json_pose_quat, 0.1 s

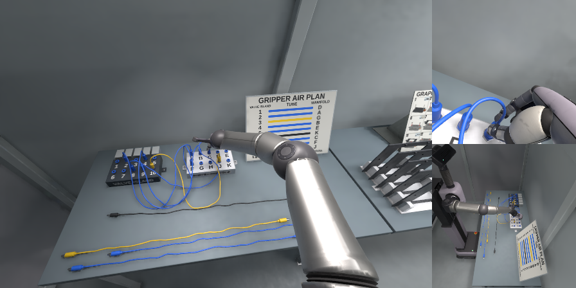R 688 -36 83, 11 33 -94, 95 -31 0, 0, tips 14 30 105, 14 48 105, 6 37 60, -8 34 53. Base. Camera 131 -10 679, 69 -7 -72, -11 -99 0
{"arm": {"position": [0.688, -0.036, 0.083], "rotation": [0.101, -0.797, -0.578, -0.143], "gripper": 0.000, "thumb": [0.014, 0.030, 0.105], "index": [0.014, 0.048, 0.105], "middle": [0.006, 0.037, 0.060], "ring": [-0.008, 0.034, 0.053]}, "base": [0.000, 0.000, 0.000]}

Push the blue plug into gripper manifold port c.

{"arm": {"position": [0.687, -0.044, 0.122], "rotation": [0.096, -0.794, -0.586, -0.130], "gripper": 0.006, "thumb": [0.014, 0.025, 0.105], "index": [0.013, 0.052, 0.105], "ring": [-0.008, 0.034, 0.054]}}
